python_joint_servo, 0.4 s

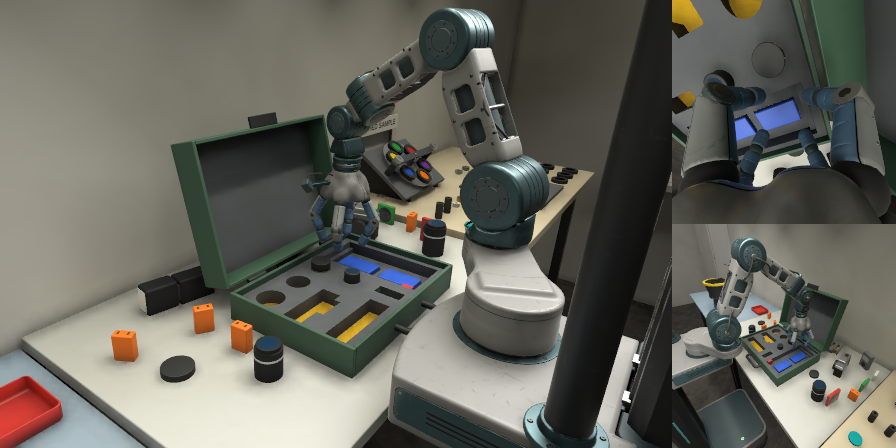R joints 62 -53 21 113 0 46 59, 494 -199 101, 0 0 -100, 39 -92 0, 71, tips 0 -45 157, 45 0 158, 0 45 158, -45 0 158. Torso joints 591. Base. Camera -92 680 563, 53 -76 -38, -81 -58 4
arm.servo_j([1.079, -0.930, 0.363, 1.972, -0.004, 0.803, 1.028])
arm.gripper.move(0.071)
arm.move_thumb(0.000, -0.045, 0.157)
arm.move_index(0.045, 0.000, 0.158)
arm.move_middle(0.000, 0.045, 0.158)
arm.move_ring(-0.045, 0.000, 0.158)
torso.move(0.591)
base.move(0.000, 0.000, 0.000)

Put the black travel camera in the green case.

arm.servo_j([1.136, -0.763, 0.388, 1.879, -0.008, 0.871, 1.101])
arm.move_thumb(0.000, -0.046, 0.157)
